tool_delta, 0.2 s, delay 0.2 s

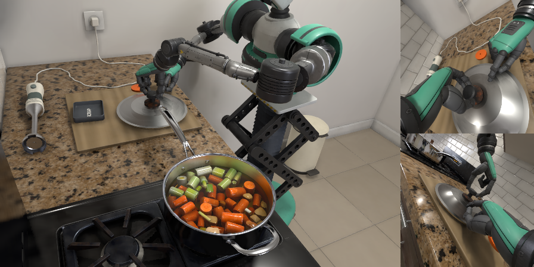R -98 595 1105, -20 88 -42, -38 -47 -80, 0, tips 33 79 94, 28 110 122, 5 40 64, -10 37 58, -22 38 54. L -132 525 986, 0 100 0, 82 0 -57, 32, tips 15 -23 124, 24 -70 125, 6 -70 125, -10 -42 57, -22 -41 51. Base. Camera 1521, 4 57 82, 100 -7 0

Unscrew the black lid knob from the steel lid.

R499499503501500500500i500495502m500500500r500500500l500500501 L499499501499500408485t504469489i498516496m499514495r499500500l501501501 B500500500
